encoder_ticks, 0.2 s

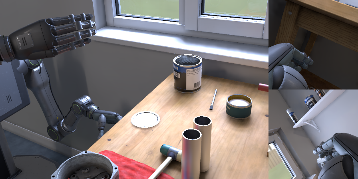R joints 79 26 93 60 -67 71, 710 -29 1259, 7 98 -17, 93 0 36, 114, tips 18 -13 147, 25 124 148, 5 125 149, -15 125 145, -33 123 122. L joints 7 3 134 5 -66 62, 618 202 689, 64 -60 -48, -74 -63 -21, 114, tips 18 13 147, 25 -124 148, 5 -125 149, -15 -125 145, -33 -123 122. Torso joints 425. Camera 1302 -610 1503, -50 72 -48, 84 54 -7
2952,2343,3103,2734,1290,2860,114,18,-13,147,25,124,148,5,125,149,-15,125,145,-33,123,122,2131,2085,3574,2104,1299,2754,114,18,13,147,25,-124,148,5,-125,149,-15,-125,145,-33,-123,122,425

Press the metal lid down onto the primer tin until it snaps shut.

2957,2344,3099,2735,1288,2860,114,18,-13,147,25,124,148,5,125,149,-15,125,145,-33,123,122,2135,2088,3579,2104,1290,2758,114,18,13,147,25,-124,148,5,-124,149,-15,-125,145,-33,-123,122,450
